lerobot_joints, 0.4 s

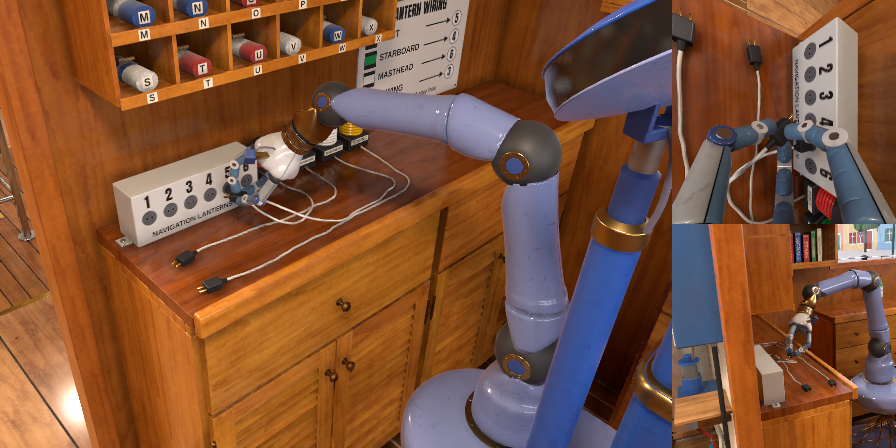R joints -9 7 4 91 22 46 25, 585 189 100, 52 41 -75, 83 -46 32, 15, tips 0 -19 146, 8 4 142, -16 10 146. Torso joints 290. Base. Camera -248 764 691, 59 -59 -55, -68 -73 4
{"j1.pos": -8.9, "j2.pos": 7.2, "j3.pos": 4.1, "j4.pos": 91.1, "j5.pos": 22.4, "j6.pos": 45.5, "j7.pos": 24.9, "grip.pos": 10, "thumb_x.pos": 0.0, "thumb_y.pos": -18.6, "thumb_z.pos": 145.6, "index_x.pos": 7.9, "index_y.pos": 4.5, "index_z.pos": 142.4, "middle_x.pos": -16.0, "middle_y.pos": 9.8, "middle_z.pos": 145.6, "t1.pos": 289.5, "forward.pos": 0.0, "left.pos": 0.0, "turn_left.pos": 0.0}

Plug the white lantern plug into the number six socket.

{"j1.pos": -12.3, "j2.pos": 6.5, "j3.pos": 0.1, "j4.pos": 92.2, "j5.pos": 7.8, "j6.pos": 39.8, "j7.pos": 48.9, "grip.pos": 0, "thumb_x.pos": 0.0, "thumb_y.pos": -4.6, "thumb_z.pos": 138.6, "index_x.pos": 4.1, "index_y.pos": 1.6, "index_z.pos": 139.4, "middle_x.pos": -3.0, "middle_y.pos": -6.1, "middle_z.pos": 135.6, "t1.pos": 289.5, "forward.pos": 0.0, "left.pos": 0.0, "turn_left.pos": 0.0}
